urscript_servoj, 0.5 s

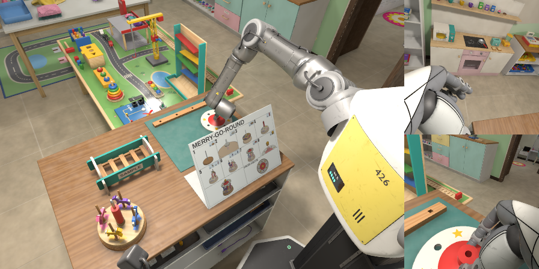R joints 34 88 -95 91 -135 60 10, 267 -728 48, 30 -31 -90, -72 -70 0, 14, tips 15 29 134, 18 69 135, 7 48 67, -11 47 60. L joints 66 58 -27 100 -107 82 -84, 658 137 559, 13 -73 -67, -86 -42 30, 104, tips 9 10 133, 25 -112 135, 7 -113 135, -11 -113 131. Torso joints 850. Base. Camera 540 265 1009, -13 -67 -73, -99 16 3
servoj([0.5855, 1.5426, -1.6510, 1.5961, -2.3606, 1.0494, 0.1797]) # right
rq_move(222) # right
set_thumb([0.015, 0.029, 0.134]) # right
set_index([0.018, 0.069, 0.135]) # right
set_middle([0.007, 0.048, 0.067]) # right
set_ring([-0.011, 0.047, 0.060]) # right
servoj([1.1498, 1.0119, -0.4797, 1.7375, -1.8675, 1.4394, -1.4736]) # left
rq_move(0) # left
set_thumb([0.009, 0.010, 0.133]) # left
set_index([0.025, -0.112, 0.135]) # left
set_middle([0.007, -0.113, 0.135]) # left
set_ring([-0.011, -0.113, 0.131]) # left
set_torso([0.850])
set_base([0.000, 0.000, 0.0000])

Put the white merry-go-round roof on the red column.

servoj([0.6015, 1.5895, -1.6436, 1.6450, -2.3502, 1.0668, 0.1631]) # right
rq_move(254) # right
set_thumb([0.017, 0.048, 0.129]) # right
set_index([0.020, 0.051, 0.129]) # right
set_middle([0.007, 0.048, 0.068]) # right
set_ring([-0.011, 0.046, 0.060]) # right
set_base([0.000, 0.000, 0.0002])
